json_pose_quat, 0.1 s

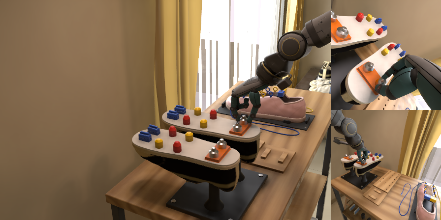R 480 53 180, 0 0 -100, 98 17 -1, 7, tips 15 27 104, 13 54 105, 6 38 53. Base. Camera 169 875 612, 50 -76 -42, -85 -53 -6
{"arm": {"position": [0.480, 0.053, 0.180], "rotation": [0.001, -0.643, -0.766, 0.002], "gripper": 0.007, "thumb": [0.015, 0.027, 0.104], "index": [0.013, 0.054, 0.105], "middle": [0.006, 0.038, 0.053]}, "base": [0.000, 0.000, 0.000]}

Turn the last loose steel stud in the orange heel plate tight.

{"arm": {"position": [0.480, 0.053, 0.181], "rotation": [0.001, -0.757, -0.653, 0.002], "gripper": 0.000, "thumb": [0.014, 0.043, 0.099], "index": [0.016, 0.034, 0.098], "middle": [0.006, 0.038, 0.052]}}
